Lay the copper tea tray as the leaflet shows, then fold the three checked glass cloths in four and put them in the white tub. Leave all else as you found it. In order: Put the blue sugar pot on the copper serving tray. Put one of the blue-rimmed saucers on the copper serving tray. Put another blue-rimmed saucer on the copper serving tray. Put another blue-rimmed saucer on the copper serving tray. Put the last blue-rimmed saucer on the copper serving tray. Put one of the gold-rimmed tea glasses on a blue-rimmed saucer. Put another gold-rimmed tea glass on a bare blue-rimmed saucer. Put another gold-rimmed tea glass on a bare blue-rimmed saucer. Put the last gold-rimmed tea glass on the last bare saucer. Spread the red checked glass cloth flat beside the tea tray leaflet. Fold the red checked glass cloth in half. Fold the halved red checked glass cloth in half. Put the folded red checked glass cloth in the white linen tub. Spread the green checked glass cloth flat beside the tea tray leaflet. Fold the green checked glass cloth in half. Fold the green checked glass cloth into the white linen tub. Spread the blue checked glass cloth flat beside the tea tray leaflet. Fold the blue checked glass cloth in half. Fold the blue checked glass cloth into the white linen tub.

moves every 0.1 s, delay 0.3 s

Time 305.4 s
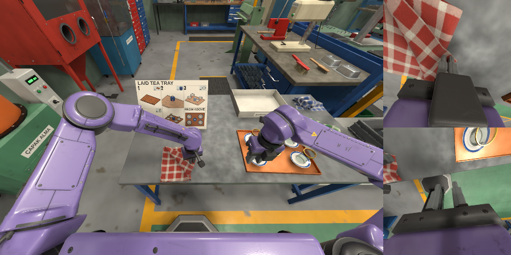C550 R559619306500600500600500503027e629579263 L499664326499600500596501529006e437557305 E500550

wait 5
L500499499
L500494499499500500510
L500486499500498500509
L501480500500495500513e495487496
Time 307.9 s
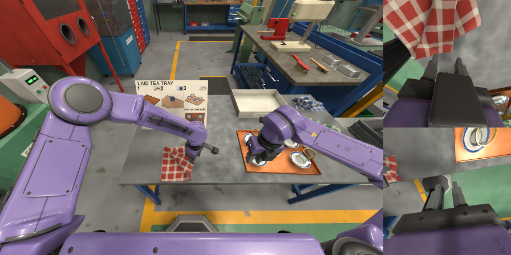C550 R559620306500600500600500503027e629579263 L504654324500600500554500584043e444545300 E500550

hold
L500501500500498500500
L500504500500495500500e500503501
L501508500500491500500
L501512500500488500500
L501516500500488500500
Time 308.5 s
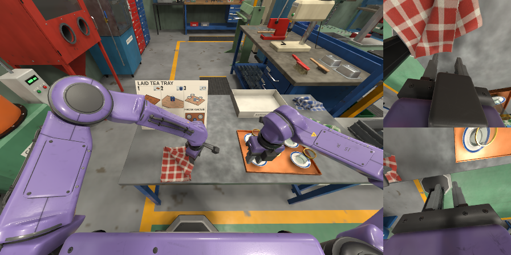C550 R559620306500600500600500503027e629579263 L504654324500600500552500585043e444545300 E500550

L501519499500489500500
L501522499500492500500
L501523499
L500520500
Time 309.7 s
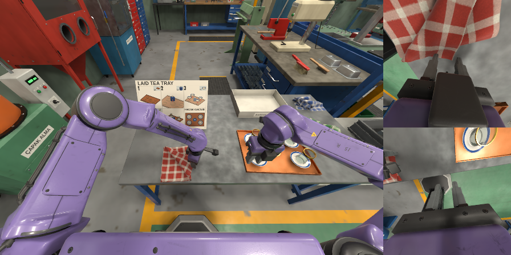C550 R559620306500600500600500503027e629579263 L504665324500600500536501593043e449551302 E500550

hold
hold
L500501500500500500500
L500502500500500500494
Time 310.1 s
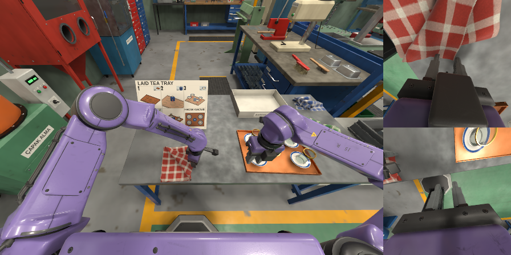C550 R559620306500600500600500503027e629579263 L504665324500600499536500593037e449551302 E500550

hold
hold
hold
hold
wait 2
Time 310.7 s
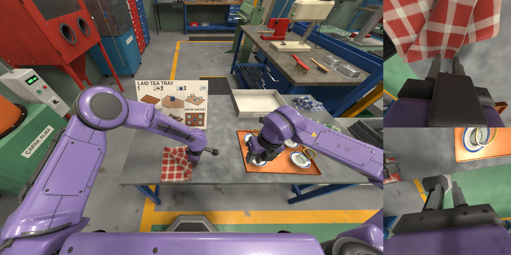C550 R559620306500600500600500503027e629579263 L504665324500600499536501593031e449551302 E500550

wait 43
L500501500500500500493
hold
hold
hold
L499501500500500500494
hold
hold
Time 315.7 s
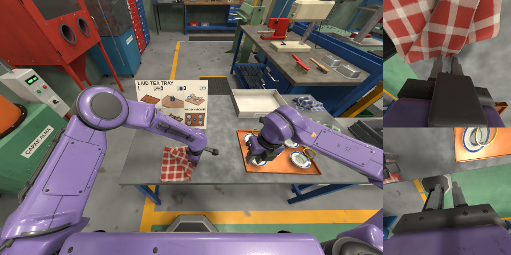C550 R559620306500600500600500503027e629579263 L504665324500600499536501593024e449551302 E500550

hold
L500501500500500500494
hold
hold
hold
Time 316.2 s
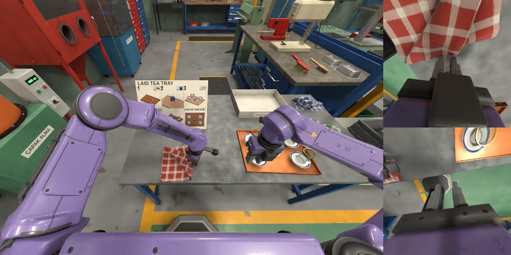C550 R559620306500600500600500503027e629579263 L504665324500600499536501593018e449551302 E500550

L500501500500500500496
hold
L500501500500500499497
hold
hold
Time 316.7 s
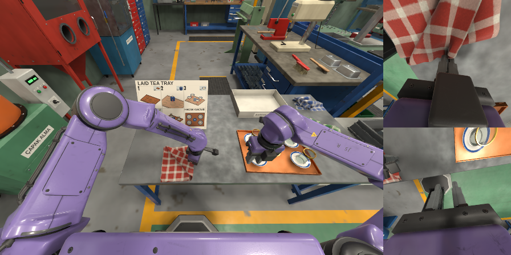C550 R559620306500600500600500503027e629579263 L504665324500600499536501593007e449551302 E500550

hold
L499502499
hold
hold
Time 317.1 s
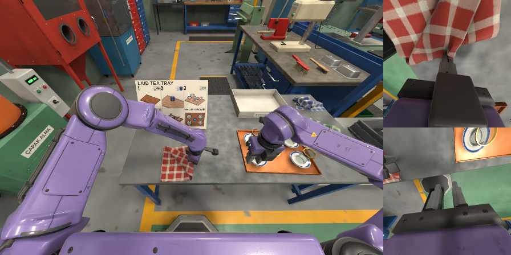C550 R559620306500600500600500503027e629579263 L504665324500600499536500593002e449551302 E500550

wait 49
L499498499500501500500
L499495499
L497488498500502500500
L496480497500503500500
L492473495500506499500
L489470493500509498500e476480493
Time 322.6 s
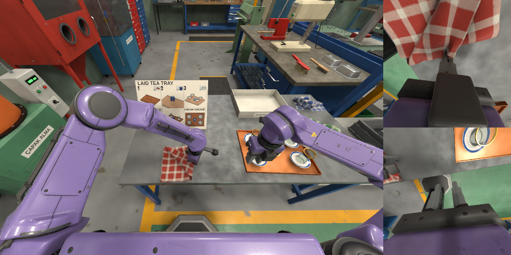C550 R559620306500600500600500503027e629579262 L504665324500600500537500593002e449550302 E500550

L485469492501514497500e468481493
L482470491501517496500
L479472489501520495500
L477475488501521494500
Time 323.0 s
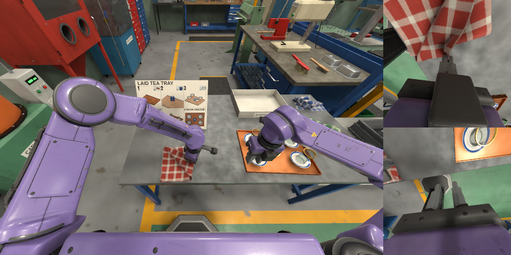C550 R559620306500600500600500503027e629579263 L502657322502600500542500591002e445545300 E500550

L475481486501522493500
L474486486502523493500e450498490
L474492484503523492500e449503489
L473496484504523492500e449507488
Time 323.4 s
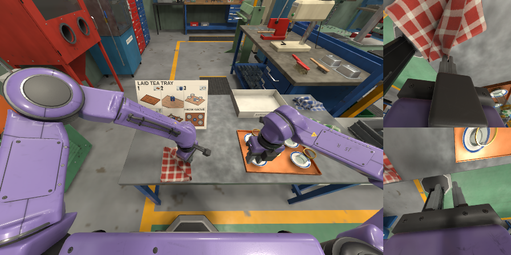C550 R559620306500600500600500503027e629579262 L496649319507600500559496580002e433540298 E500550

L473499483504523491500
L473502482504523491500
L474505482504523491500
L474508482504522491500
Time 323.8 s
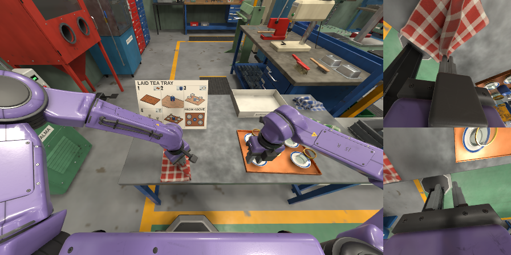C550 R559619306500600500600500503027e629579262 L488646315515599501576488564002e418540294 E500550

L475513482505521491500
L476517482506520491500e455527481
L477520483506520491500
L478522483507519491500
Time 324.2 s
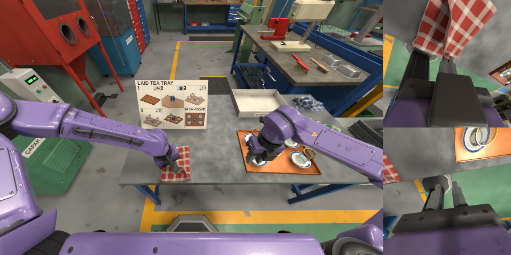C550 R559619306500600500600500503027e629579262 L480647309525597501587477544002e404544289 E500550

L479522484506518492500
L482520485506516493500
L486515488504513494500
L490511491503509496500
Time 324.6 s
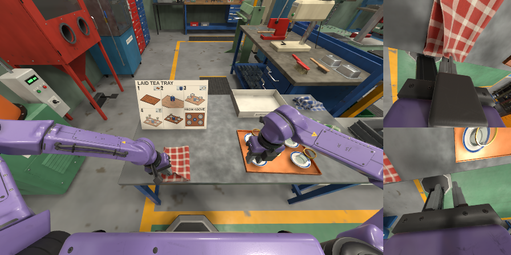C550 R559619306500600500600500503027e629579262 L474652305533594501591468526002e391552284 E500550

L494507495
hold
hold
hold
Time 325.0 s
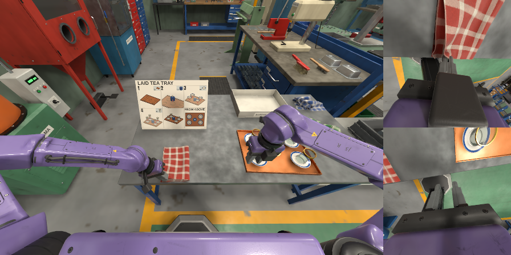C550 R559619306500600500600500503027e629579262 L469658301540592500591460510002e383559278 E500550

hold
L499500499500500500513
hold
hold
hold
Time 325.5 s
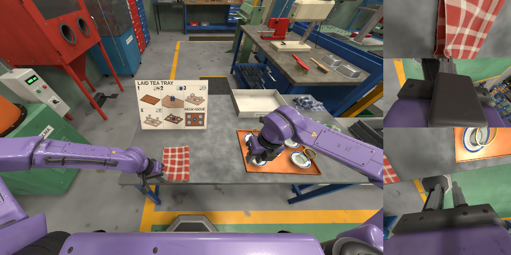C550 R559619306500600500600500503027e629579262 L469658300540592500591460509002e382560277 E500550

L499500500500500500508
L498500499
L494500498
L489500497
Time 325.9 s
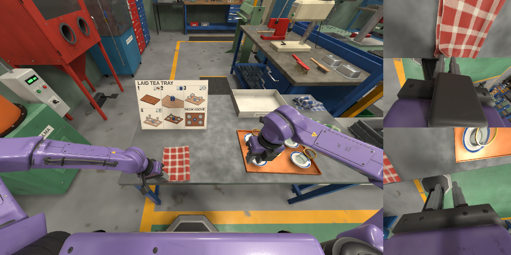C550 R559619306500600500600500503027e629579263 L468658300540592500591460509015e382560277 E500550

L483499497
L478498496e480510472
L475495495
L476492495
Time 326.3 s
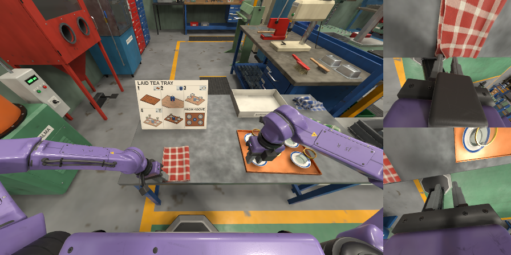C550 R559619306500600500600500503027e629579262 L467658300540592500591460509023e380560275 E500550

L480490495
L486490497
L492492498
L496495499
